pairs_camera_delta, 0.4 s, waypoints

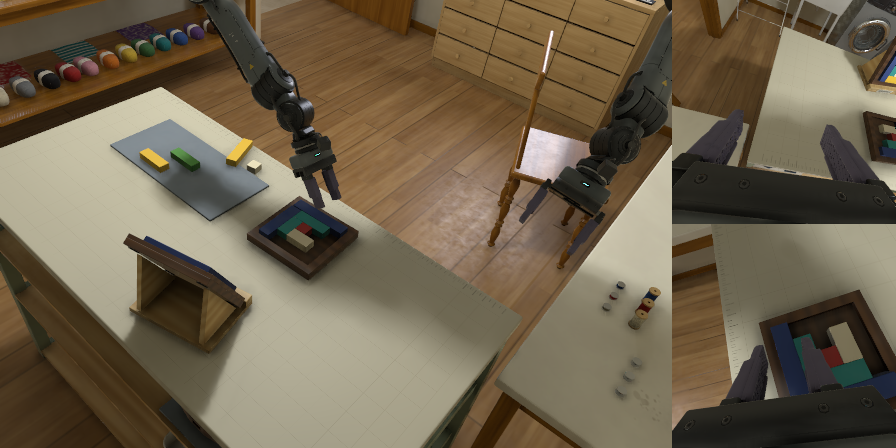R -21 -59 1301, 34 91 23, -72 41 -56, 42. L 406 16 1053, -61 80 0, -76 -58 31, 94. Base. Camera 939, 10 -73 -68

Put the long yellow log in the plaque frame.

R: position x=-107 y=-77 z=+63 rotation rx=-3.6 ry=+18.9 rz=+17.5 grip=+4 | L: position x=+0 y=+0 z=+1 | base forward=+0 left=+0 turn_left=+0.0
